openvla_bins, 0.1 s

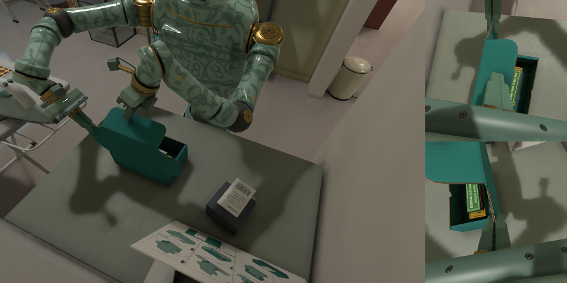R -381 -41 720, 57 69 44, -40 70 -59, 2. L -246 -76 663, -55 53 64, 37 -53 76, 0. Base. Camera 1532, 6 -61 -79

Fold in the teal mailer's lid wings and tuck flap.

128 128 128 128 128 128 0 141 133 116 133 129 128 25 128 128 128
